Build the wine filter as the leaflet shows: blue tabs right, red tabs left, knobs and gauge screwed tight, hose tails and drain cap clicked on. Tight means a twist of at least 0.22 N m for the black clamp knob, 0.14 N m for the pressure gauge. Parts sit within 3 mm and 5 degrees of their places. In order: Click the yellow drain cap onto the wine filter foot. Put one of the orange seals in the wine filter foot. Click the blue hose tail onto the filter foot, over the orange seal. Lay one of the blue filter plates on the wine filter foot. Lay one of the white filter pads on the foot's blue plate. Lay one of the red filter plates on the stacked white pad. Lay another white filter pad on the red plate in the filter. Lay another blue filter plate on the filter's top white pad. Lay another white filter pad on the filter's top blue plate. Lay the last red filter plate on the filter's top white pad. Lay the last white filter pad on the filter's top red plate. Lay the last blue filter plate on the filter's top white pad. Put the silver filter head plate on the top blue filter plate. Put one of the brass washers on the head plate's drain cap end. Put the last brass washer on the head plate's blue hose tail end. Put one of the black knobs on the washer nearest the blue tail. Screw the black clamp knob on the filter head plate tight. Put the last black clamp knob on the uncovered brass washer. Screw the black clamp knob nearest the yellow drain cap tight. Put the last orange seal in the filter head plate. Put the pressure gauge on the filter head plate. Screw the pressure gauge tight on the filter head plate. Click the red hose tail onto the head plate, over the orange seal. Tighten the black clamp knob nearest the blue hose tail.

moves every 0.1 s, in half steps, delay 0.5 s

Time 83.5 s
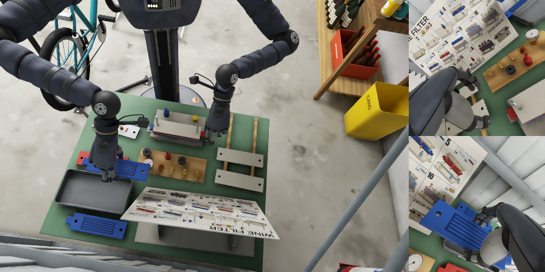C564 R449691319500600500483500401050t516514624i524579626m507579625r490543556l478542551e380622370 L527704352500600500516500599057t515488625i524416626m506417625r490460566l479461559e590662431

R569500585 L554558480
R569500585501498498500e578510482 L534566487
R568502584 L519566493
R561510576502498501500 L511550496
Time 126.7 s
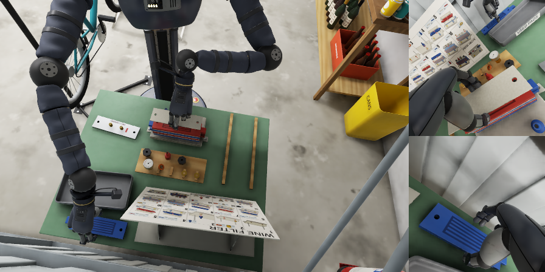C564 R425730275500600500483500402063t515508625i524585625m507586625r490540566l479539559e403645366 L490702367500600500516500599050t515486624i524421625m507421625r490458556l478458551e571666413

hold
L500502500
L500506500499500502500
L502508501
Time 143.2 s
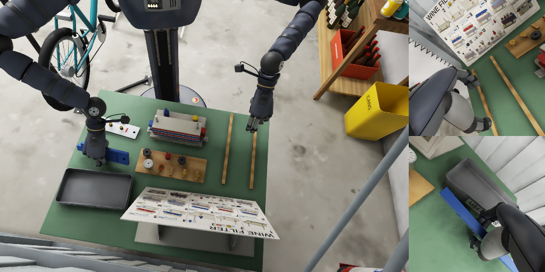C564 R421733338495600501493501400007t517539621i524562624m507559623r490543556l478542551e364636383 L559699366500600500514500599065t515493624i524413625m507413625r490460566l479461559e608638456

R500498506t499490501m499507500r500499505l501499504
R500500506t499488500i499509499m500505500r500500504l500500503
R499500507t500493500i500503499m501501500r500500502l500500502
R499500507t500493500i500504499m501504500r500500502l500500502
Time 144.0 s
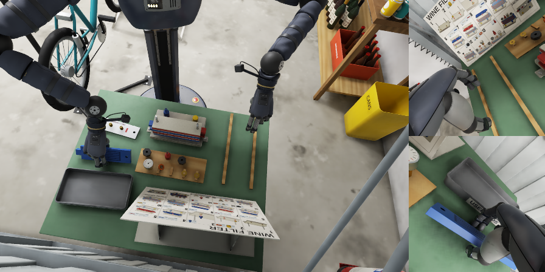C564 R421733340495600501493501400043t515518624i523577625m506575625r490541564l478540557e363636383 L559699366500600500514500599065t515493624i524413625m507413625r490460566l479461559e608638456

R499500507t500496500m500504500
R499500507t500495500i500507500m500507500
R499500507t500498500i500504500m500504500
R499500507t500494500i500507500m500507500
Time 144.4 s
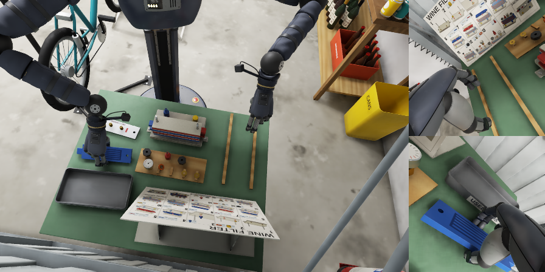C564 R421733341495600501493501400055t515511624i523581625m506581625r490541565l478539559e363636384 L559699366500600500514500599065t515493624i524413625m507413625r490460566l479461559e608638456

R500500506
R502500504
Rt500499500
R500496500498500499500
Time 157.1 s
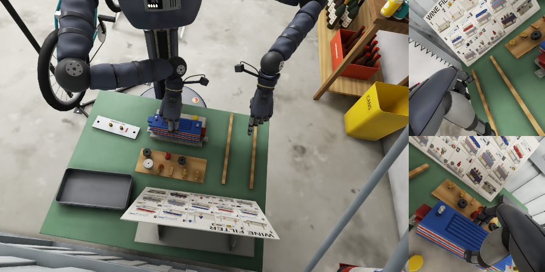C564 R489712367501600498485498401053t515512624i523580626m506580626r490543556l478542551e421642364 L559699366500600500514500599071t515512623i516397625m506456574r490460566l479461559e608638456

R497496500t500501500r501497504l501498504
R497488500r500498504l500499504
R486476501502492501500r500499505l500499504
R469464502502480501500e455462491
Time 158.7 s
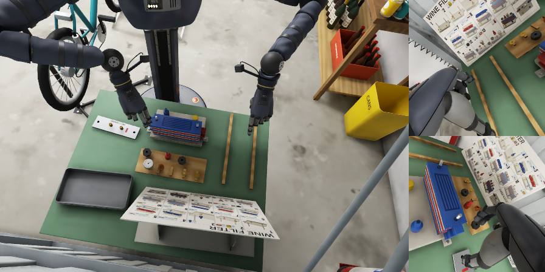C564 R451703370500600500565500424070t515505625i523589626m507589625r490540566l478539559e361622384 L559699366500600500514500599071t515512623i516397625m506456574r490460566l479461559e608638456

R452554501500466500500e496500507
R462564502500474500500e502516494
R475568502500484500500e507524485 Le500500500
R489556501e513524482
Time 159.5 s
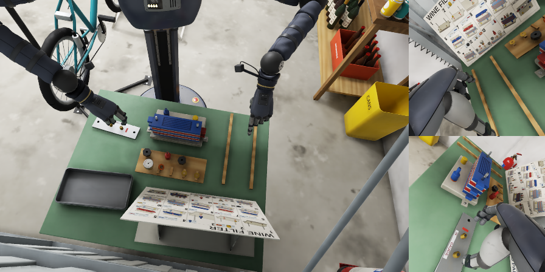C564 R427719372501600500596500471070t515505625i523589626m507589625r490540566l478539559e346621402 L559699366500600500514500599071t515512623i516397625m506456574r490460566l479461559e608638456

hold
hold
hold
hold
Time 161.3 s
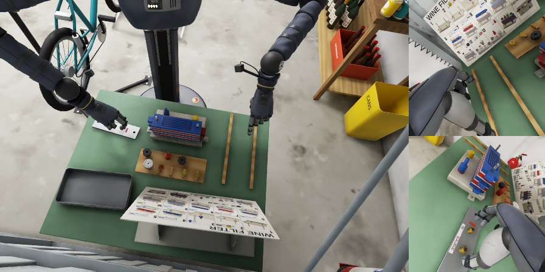C564 R426724372501600500596500473070t515499625i521596626m505570617r490540566l478539559e348624400 L559699366500600500514500599071t515512623i516397625m506456574r490460566l479461559e608638456

Rm500500499
hold
hold
hold
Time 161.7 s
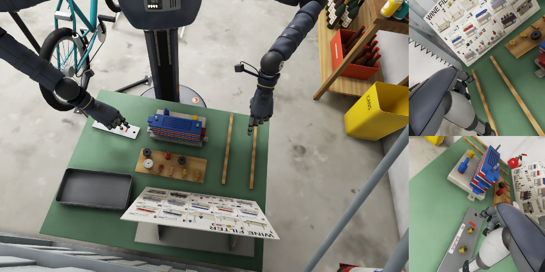C564 R426724372501600500596500473071t515488623i515606624m506544576r490540566l478539559e348624400 L559699366500600500514500599071t515512623i516397625m506456574r490460566l479461559e608638456

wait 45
Rt500502501i500499500
R500502500t500511502i500491502
R500506500t500516502i500488502
R500508500t500506501i500493501e500512503
R500508500499500502500t500508501i500489501m500500498r500500499l501501499e499514504
R500508500t500502500i500496500m500499500r500500501l501500501e499514504
R500508500500500500500t500501499m500500501r500500501e499508502
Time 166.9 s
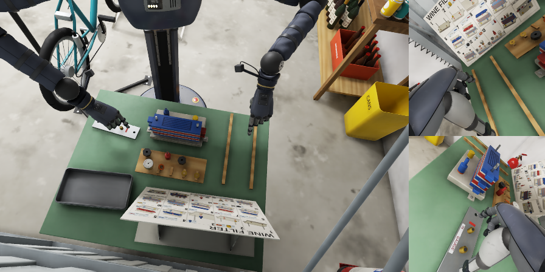C564 R426724372501600500596500473070t515489623i515604624m506544574r490540566l478539559e348624400 L559699366500600500514500599071t515512623i516397625m506456574r490460566l479461559e608638456

R500516500t500500499i500500499m500500501l500500501e504510495
R500520500t500501500i500498500e505512494
R500520500t500513500i500487500m500500498r500500498l500501498e501514498
R500514500t500501500i500501500m501500500r500500499l501500500e503516500
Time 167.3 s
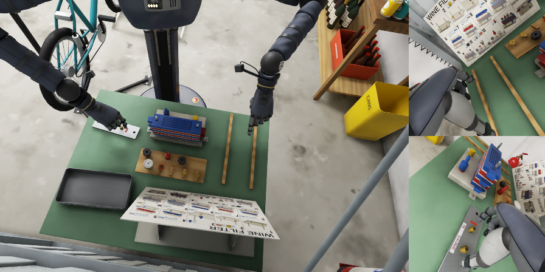C564 R426726372500600500596500473050t515502625i515590626m506544573r490540565l479539559e348625400 L559699366500600500514500599071t515512623i516397625m506456574r490460566l479461559e608638456

Ri500504500m500500501l500500501
R500502500t500494500m500500501r500500501l500500501
Rt500498500
Rt500504500i500497500
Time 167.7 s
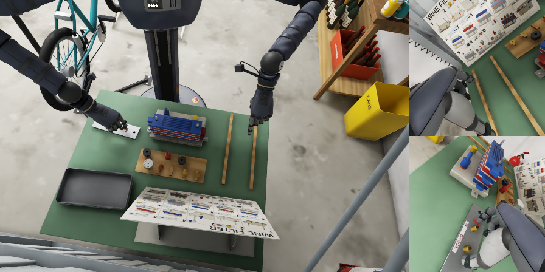C564 R426730372500600500596500473043t515506625i515586626m506544574r490540566l479539559e348629400 L559699366500600500514500599071t515512623i516397625m506456574r490460566l479461559e608638456

Rt500504500
Rt500504500
Rt500503500i500497500
Rt500503500
Rt500503500i500497500
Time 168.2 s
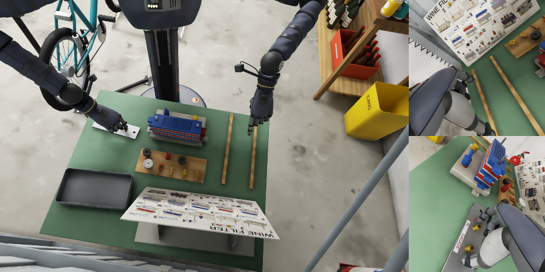C564 R426731372500600500596500473047t515504625i515589626m506544574r490540566l479539560e348630400 L559699366500600500514500599071t515512623i516397625m506456574r490460566l479461559e608638456

Rt500498500i500496500
Rt500498500
Rt500503500
Rt501514499i501488499m500500497r500500498l500500498
R500492500t501523497i502480497r500500497e495502509
R502476501t501524496i502477496m500500497r500500497l501500497e489500519
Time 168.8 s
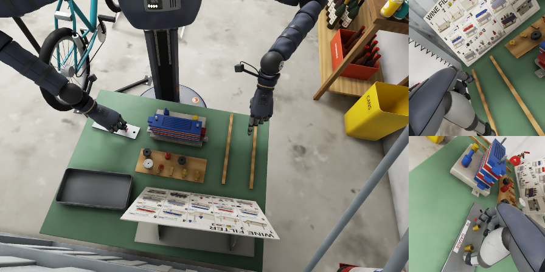C564 R426731372500600500596500473039t515509625i515583626m506544574r490540566l479539560e348630400 L559699366500600500514500599071t515512623i516397625m506456574r490460566l479461559e608638456

R504450501t501526496i502474495m500500497r500500497e479494534
R510422501m500500497r500500497l501501498
R520402498500498500500m500500497r500500497l501500498
R534394497m500500497r500500497l500500498
R548402496500498500500
R565414495500496500500m500500497r500501497l500500498
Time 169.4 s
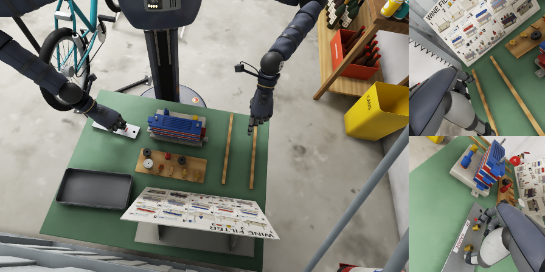C564 R426728372500600500596500473036t515512624i515581626m506544571r490540563l479539557e346629404 L559699366500600500514500599071t515512623i516397625m506456574r490460566l479461559e608638456

R579430494
R592446494502494501500m500500497l500501498
R600462493500494500500e565488408
R607476491500494500500m500501499r500501499l500501499
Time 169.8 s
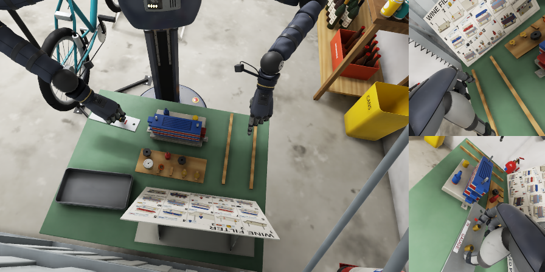C564 R432708372500600500596500473036t515512625i515581626m506544567r490540560l479540554e344625407 L559699367500600500514500599071t515512623i516397625m506456574r490460566l479461559e608638456

R608484490500494500500
R609490493500494500500
R606494493500494497500r499501499l500501499
R602500492498494499500
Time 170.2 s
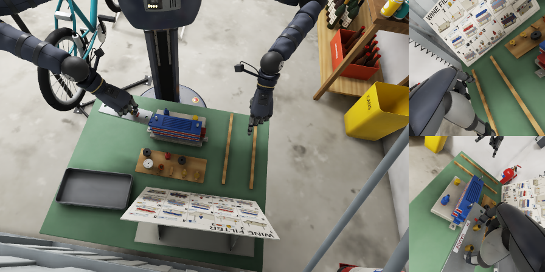C564 R446695370500600500597500476036t515512625i515581625m506544564r490541557l479540553e350624397 L559699366500600500514500599071t515512623i516397625m506456574r490460566l479461559e608638456

R587510493498496499500e586508455
R564524496
R537528497498498499500
R514524499
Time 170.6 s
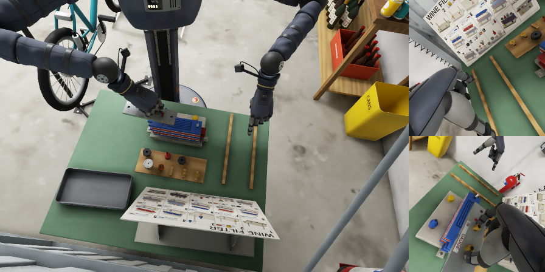C564 R472691368499600500598501481036t515512625i515581625m506545563r490542556l478541552e374624374 L559699366500600500514500599071t515512623i516397625m506456574r490460566l479461559e608638456

R503514500
hold
R499500502
hold
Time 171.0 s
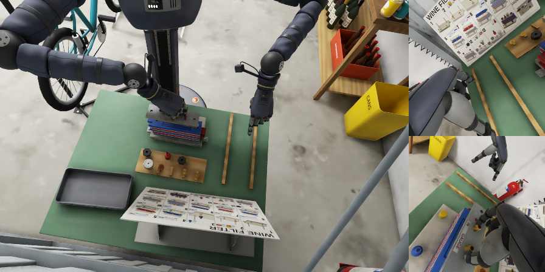C564 R489695367499600500599501484036t515512625i515581625m506545563r490542556l478542551e388627367 L559699366500600500514500599071t515512623i516397625m506456574r490460566l479461559e608638456

hold
hold
hold
hold
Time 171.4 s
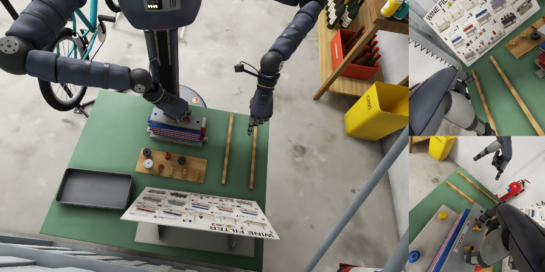C564 R490698366500600500599500485036t515512625i515581625m506545563r490542556l478542551e389629366 L559699366500600500514500599071t515512623i516397625m506456574r490460566l479461559e608638456

R502500501500498500500
R502502501500496500500
hold
R499500502
R499500502
hold
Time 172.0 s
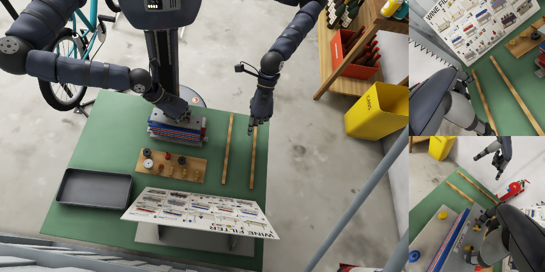C564 R490698367500600500599500485036t515512625i515581625m506545563r490542556l478542551e389629366 L559699366500600500514500599071t515512623i516397625m506456574r490460566l479461559e608638456

hold
hold
hold
R500500500
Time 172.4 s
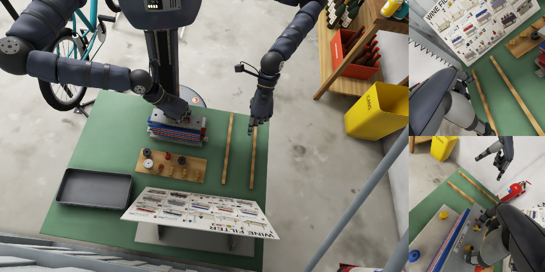C564 R490699367500600500599500486036t515512625i515581625m506545563r490542556l478542551e389629366 L559699366500600500514500599071t515512623i516397625m506456574r490460566l479461559e608638456

hold
R500502503
R500504503
R500504500
R498504499
R500504500
hold
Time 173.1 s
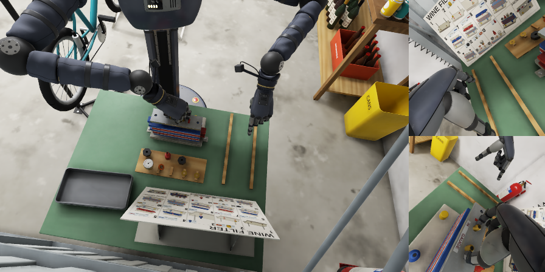C564 R490699367500600500599500486036t515512625i515581625m506545563r490542556l478542551e389630366 L559699366500600500514500599071t515512623i516397625m506456574r490460566l479461559e608638456

R500500500
hold
hold
hold
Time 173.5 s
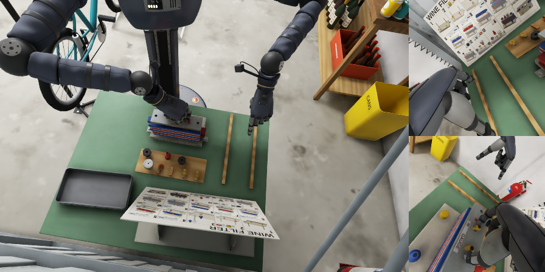C564 R490701367500600500599500486036t515512625i515581625m506545563r490542556l478542551e389630366 L559699366500600500514500599071t515512623i516397625m506456574r490460566l479461559e608638456

R499500502
R499502502
R500504500
R500506500
R502508501
R502510501
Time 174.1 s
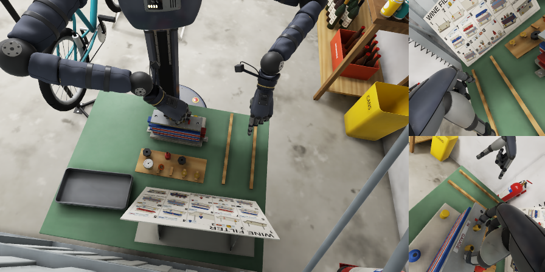C564 R490701367500600500599500486036t515512625i515581625m506545563r490542556l478542551e389631367 L559699366500600500514500599071t515512623i516397625m506456574r490460566l479461559e608638456

R500508500
R499508502
R499508502
R499508502
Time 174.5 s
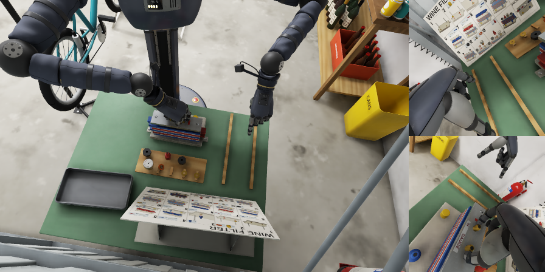C564 R490703367500600500599500486036t515512625i515581625m506545563r490542556l478542551e390632367 L559699366500600500514500599071t515512623i516397625m506456574r490460566l479461559e608638456

R500504500
R500502500
hold
hold
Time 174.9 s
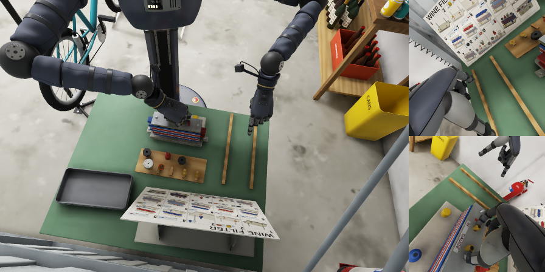C564 R490705367500600500599500486036t515512625i515581625m506545563r490542556l478542551e390633367 L559699366500600500514500599071t515512623i516397625m506456574r490460566l479461559e608638456

hold
R500500500t500513499i501487499 L494492498500496500500
R500498500t500501500i500499500 L487484491500492500500t500496501i499504501
R499490502t500499500i500501500 L467480477500486500500t500489502i500512501
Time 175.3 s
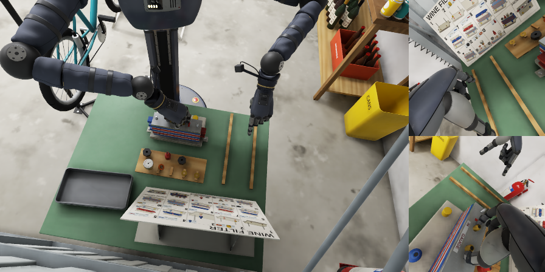C564 R490706367500600500599500486036t515512625i515581625m506545563r490542556l478542551e390634367 L559699366500600500514500599071t515512623i516397625m506456574r490460566l479461559e608638456

R496478499t500498500i500503500 L449482464500478500500t500487501i500511500
R487462494500504500500t500497500i500503500 L434488454500470500500t500488498i500508497
R474452488501510498500t500495500i500506500m500499503r500499502l500499501 L426494448500466500500t500490493i500509488
R454458480500518500500m500500506r500498506l501498505e454470516 L422496444500464500500t500489487i501512483
R435470471502526501500m500499507r500499505l500499503 L420498445501464498500t501490485i501510486
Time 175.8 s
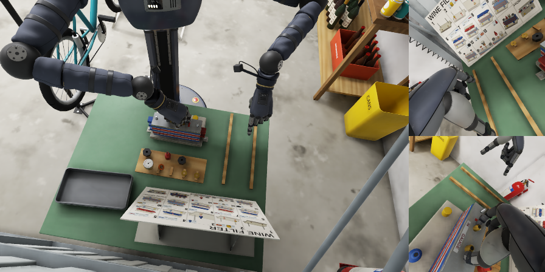C564 R490706367500600500599500486038t515510625i514582626m506545563r490542556l478542551e390634367 L557697365500600500510500599066t515510624i515400626m506456574r490460566l479461559e607640452

R419486462502532501500m500500506l501499505 L420498445500464497500t501489488i501509493e424528398
R410498457500534500500m500500505r500500502l501499504 L420500445498466499500t501491495i500502499e416522405
R407506458500536500500m500500503r500500502 L423504445500466500500t499495498i500503499m500500499r500500499l500500499e409520412
R406508459500536500500m500500502r500500502l500500502 L425510446500466500500t500498500i500504500m500501500r500500501l500500501e403520423
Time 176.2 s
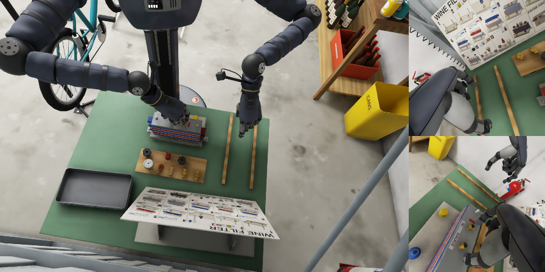C564 R487698365500600500598499481045t514506625i514588626m506544565r490541557l478541552e383628369 L543695355499600500488500599041t516493620i515417618m506456574r490460566l479461559e598649433

R407508458500538500500r500500502 L426518448498466499500t500498500m500500501r500500501e400518433
R409508459500538500500r500500502l500500501 L430528453498468499500m500500501e399516443
R409508459499536502500r500500502 L437540457500472500500t500498500e403518457
R409506456499536502500 L444550460500474500500t500497499i501504499m500500499r500500499l500500499e413516470
